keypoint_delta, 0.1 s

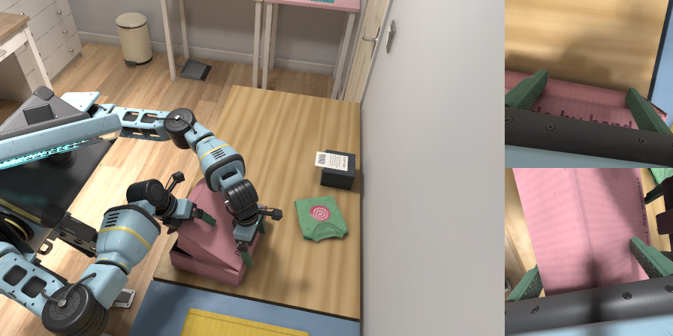R -133 907 667, 50 84 23, 85 -43 -29, 110. L 44 966 629, 22 97 -9, -34 -1 -94, 110. Base. Camera 1813, 3 71 70, 100 -4 0

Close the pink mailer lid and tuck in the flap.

R497495501503497500496502502 L500500500 B500500500
